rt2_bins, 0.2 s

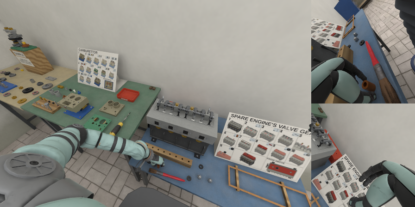R 428 -329 1168, 0 0 -100, 98 21 0, 36, tips 12 15 104, 18 64 106, 3 63 105. L 321 124 722, 0 0 -100, -35 94 0, 17, tips 13 -19 105, 13 -60 105, 5 -37 62. Base. Head 22 42. Camera 92 31 1472, 66 29 -69, 38 -92 -2

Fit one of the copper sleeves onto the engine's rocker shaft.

0 128 128 128 128 128 128 142 128 128 128 128 128 128 128 128 128 128 128 128 128 128 128 218 128 124 128 128 132 128 128 128 128 128 128 128 128 128
